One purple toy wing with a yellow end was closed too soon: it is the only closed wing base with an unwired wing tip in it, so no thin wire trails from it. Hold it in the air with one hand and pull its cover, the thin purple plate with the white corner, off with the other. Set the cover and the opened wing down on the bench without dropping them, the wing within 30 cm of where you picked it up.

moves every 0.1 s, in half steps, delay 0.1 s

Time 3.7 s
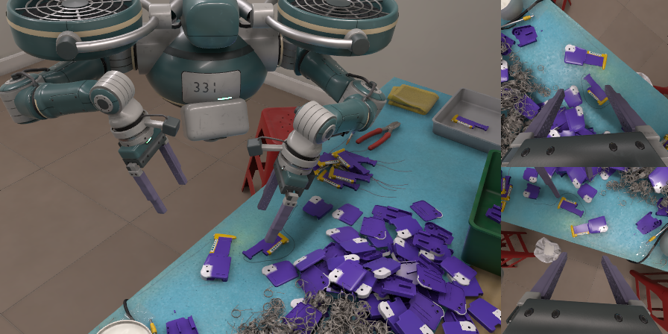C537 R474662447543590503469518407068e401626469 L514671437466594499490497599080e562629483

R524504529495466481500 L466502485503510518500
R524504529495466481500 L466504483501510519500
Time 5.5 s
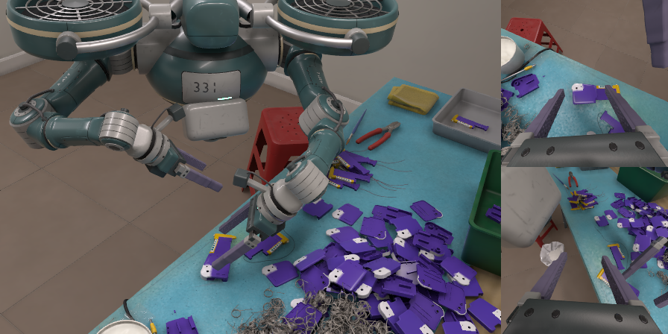C537 R489665466565567535547500412068e403640471 L494680430439579511510494599080e545634477

hold
L494518500
L488536502
L486544503
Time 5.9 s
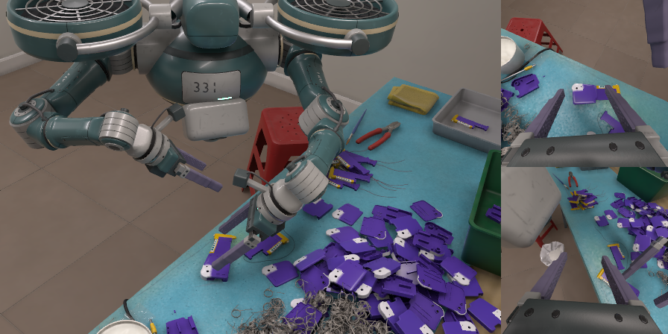C537 R489665466565567535547500412068e403640471 L494682430440579511510494599080e544636477

L490540502
L492534501
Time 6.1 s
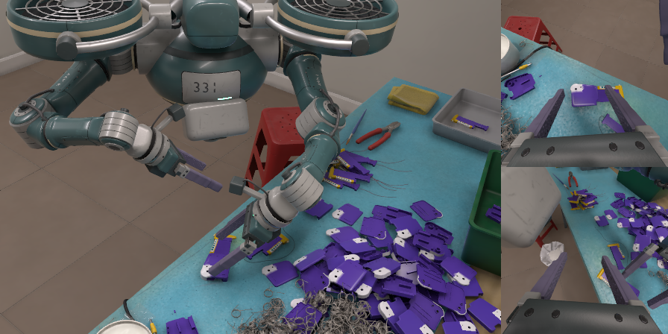C537 R489665466565567535547500412068e403640471 L492687430439579511510494599080e542637477

L494528502
L496522501
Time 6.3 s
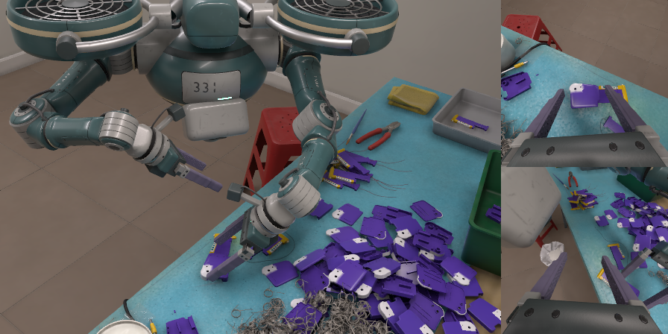C537 R489665466565567535547500412068e403640471 L492690430439579511510494599080e541639477

L497514499
hold
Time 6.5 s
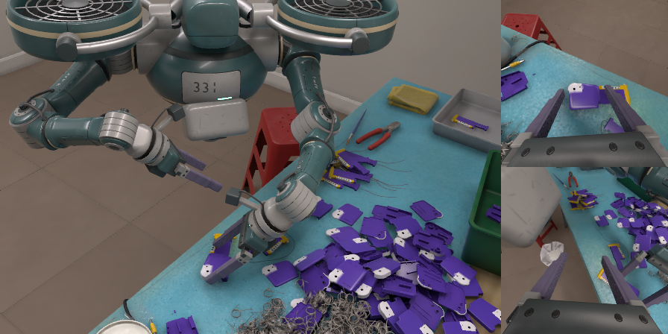C537 R489665466565567535547500412068e403640471 L491692430439579511510494599080e540639477

L500502500
hold
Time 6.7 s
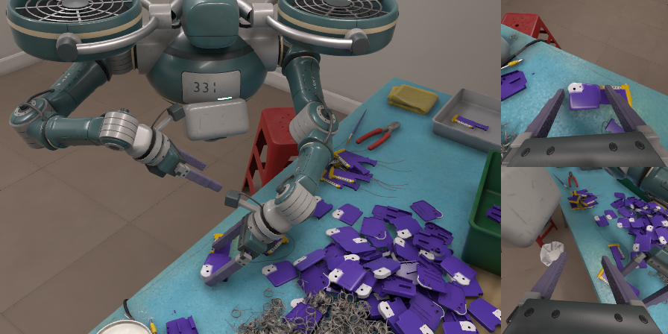C537 R489665466565567535547500412068e403640471 L491692430439579511510494599080e540639477

L500500500501500502482
hold
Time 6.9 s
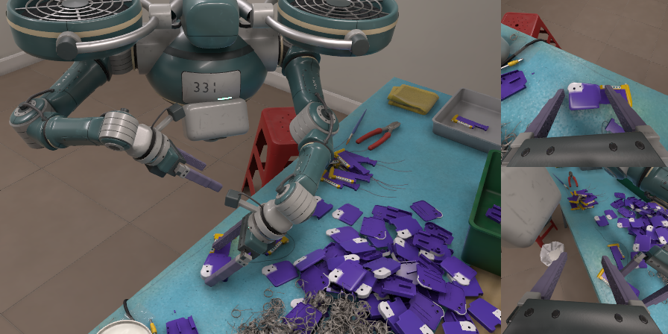C537 R489665466565567535547500412068e403640471 L491692430439579511510494599080e540639477

L500500500500500500500
hold
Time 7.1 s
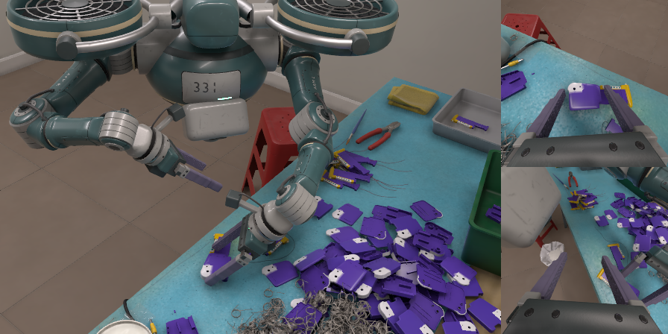C537 R489665466565567535547500412068e403640471 L491692430439578511510494599068e540639477

hold
hold
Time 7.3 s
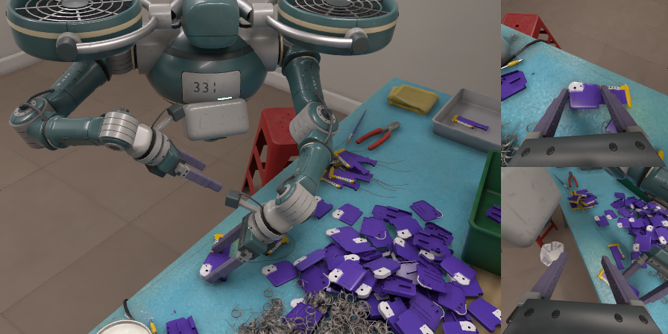C537 R489665466565567535547500412068e403640471 L491692430439578511510494599065e540639478

hold
L500500500500500500497
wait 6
L505480507496504501490
L510458515493510505490
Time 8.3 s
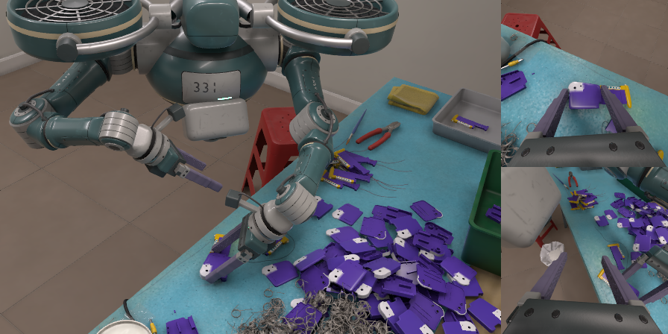C537 R489665466565567535547500412068e403640471 L491691431439578511511495599064e542639478

L520448531490520508490
L525454542485528512500
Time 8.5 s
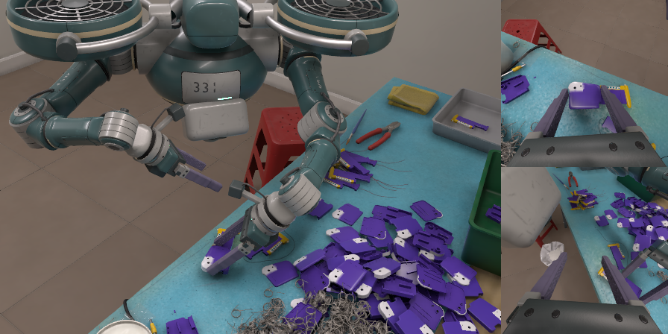C537 R489665466565567535547500412068e403640471 L493686433438577512517499599064e547639479

L527462549483532513500
L530470551482534513500
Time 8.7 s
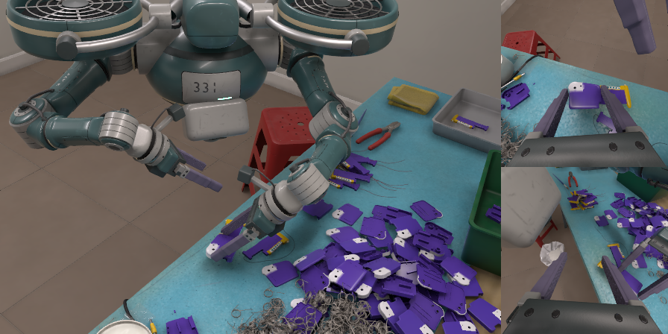C537 R489665466565567535547500412068e403640471 L496682438436576514527506596064e554640482

L530476551482534513500
L531482553482534513500
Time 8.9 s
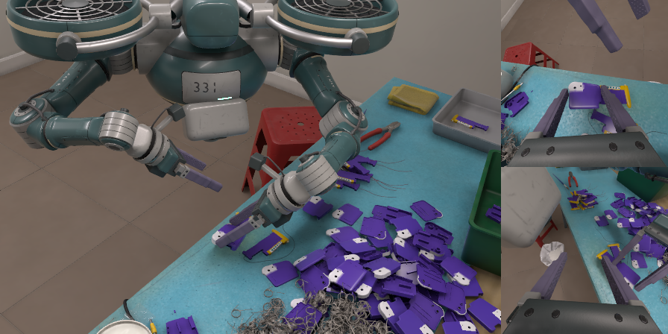C537 R489665466565567535547500412068e403640471 L500679444434573517540516590064e559642485

L531484553483534513500
L530486551482534513500
